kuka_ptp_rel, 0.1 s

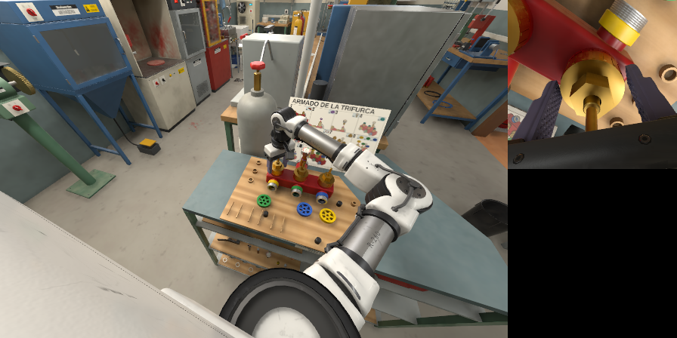R joints 33 90 -86 99 -90 95 -167, 741 142 94, 0 -1 -100, -79 62 0, 66. Torso joints 630. Base. Camera 244 32 603, 63 28 -72, 40 -92 0

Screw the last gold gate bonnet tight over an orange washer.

PTP_REL {A1 -0.08, A2 -0.01, A3 -0.07, A4 -0.12, A5 0.05, A6 0.05, A7 -0.06}
GRIP(48.6)
